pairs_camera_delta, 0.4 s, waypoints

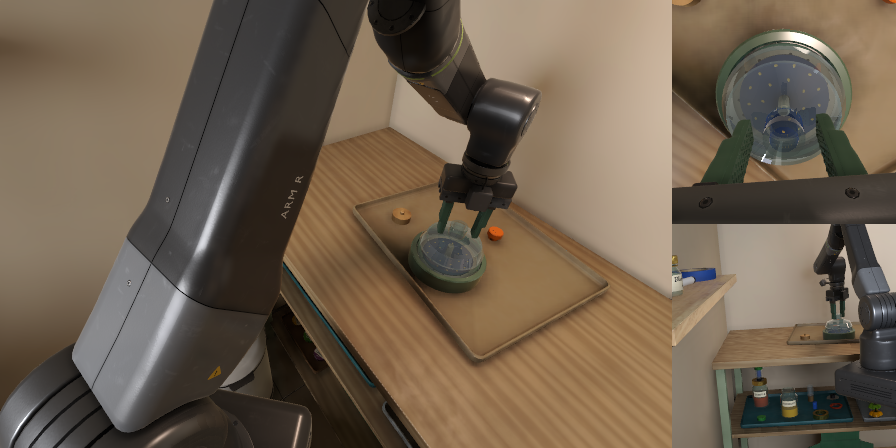R 228 7 623, -5 74 67, 99 15 -9, 51. Base. Camera 520, 5 -74 -67

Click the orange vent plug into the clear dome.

position x=+1 y=-8 z=-6 rotation rx=+0.1 ry=+0.1 rz=+0.1 grip=+1 | base forward=+0 left=+0 turn_left=+0.0
